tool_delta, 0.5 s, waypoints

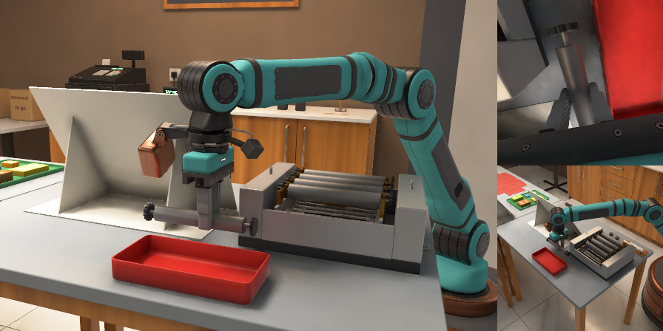R -60 255 730, 1 100 0, -32 0 -95, 27. Camera 296, 1 21 98, 100 -3 0

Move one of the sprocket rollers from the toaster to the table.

R500500543500500500473
